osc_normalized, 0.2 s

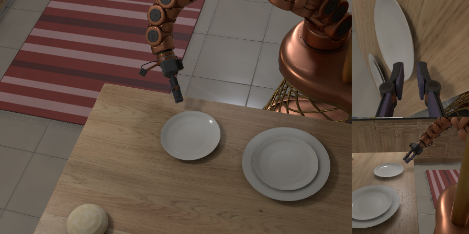R 492 362 53, -45 69 -56, 30 -47 -83, 18. Camera 49 1401 1447, 25 -55 -80, -95 -28 -10

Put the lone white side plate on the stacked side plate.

[-0.006, 0.006, -0.011, 0.000, 0.000, 0.000, 0.63]
